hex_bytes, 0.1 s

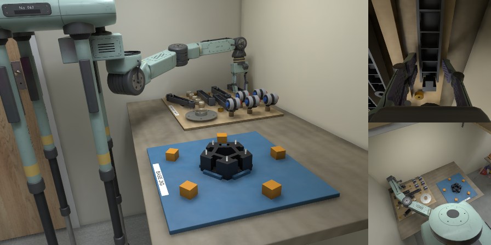R 294 371 1475, 4 99 -12, 97 -1 26, 49. Base. Camera 419, -2 35 94, 100 6 0

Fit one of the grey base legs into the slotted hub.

7FD7FE80F80080080096E800800800
